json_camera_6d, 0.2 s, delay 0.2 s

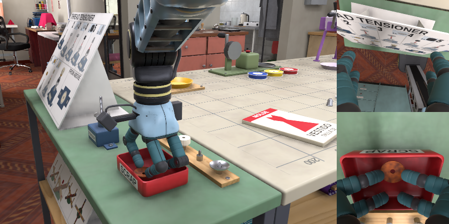R -25 107 530, 0 95 32, -52 -27 81, 21, tips 18 -18 109, 19 19 109, -19 14 107, -19 -14 107. L -281 -337 828, 0 95 31, 63 24 -73, 112, tips 19 66 131, 19 -66 131, -19 -66 131, -19 66 131. Camera 272, 0 -95 -32
{"right": {"position": [-0.025, 0.107, 0.530], "rotation": [-0.853, 0.167, -0.494, -0.521, -0.269, 0.810], "gripper": 0.021, "thumb": [0.018, -0.018, 0.109], "index": [0.019, 0.019, 0.109], "middle": [-0.019, 0.014, 0.107], "ring": [-0.019, -0.014, 0.107]}, "left": {"position": [-0.281, -0.337, 0.828], "rotation": [0.774, -0.195, 0.602, 0.633, 0.245, -0.734], "gripper": 0.112, "thumb": [0.019, 0.066, 0.131], "index": [0.019, -0.066, 0.131], "middle": [-0.019, -0.066, 0.131], "ring": [-0.019, 0.066, 0.131]}}

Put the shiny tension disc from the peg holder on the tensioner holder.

{"right": {"position": [-0.025, 0.107, 0.530], "rotation": [-0.853, 0.167, -0.494, -0.521, -0.269, 0.810], "gripper": 0.036, "thumb": [0.018, -0.027, 0.111], "index": [0.019, 0.027, 0.111], "middle": [-0.019, 0.026, 0.110], "ring": [-0.019, -0.026, 0.110]}, "left": {"position": [-0.281, -0.337, 0.828], "rotation": [0.773, -0.196, 0.604, 0.635, 0.243, -0.734], "gripper": 0.112, "thumb": [0.019, 0.066, 0.131], "index": [0.019, -0.066, 0.131], "middle": [-0.019, -0.066, 0.131], "ring": [-0.019, 0.066, 0.131]}}
